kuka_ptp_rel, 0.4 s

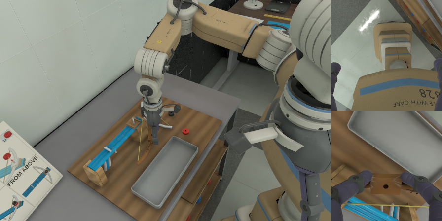R joints 109 47 -117 107 -74 7 73, 375 -346 177, 0 -1 -100, 26 96 -1, 39, tips 0 -28 146, 0 27 146. L joints 168 -2 -121 88 -54 79 -85, 276 68 516, 0 0 -100, 0 -100 0, 126, tips 0 75 146, 0 -74 147. Torso joints 567. Base. Camera 456 199 848, -15 -69 -71, -96 27 -5

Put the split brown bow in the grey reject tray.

R: PTP_REL {A1 -13.79, A2 -8.73, A3 2.55, A4 2.46, A5 4.86, A6 -11.93, A7 35.79}
R: GRIP(23.2)
R: SET_thumb({thumb_x 0.0, thumb_y 0.9, thumb_z 0.0})
L: PTP_REL {A1 0.04, A2 0.01, A3 0.09, A4 0.04, A5 -0.03, A6 0.00, A7 0.06}
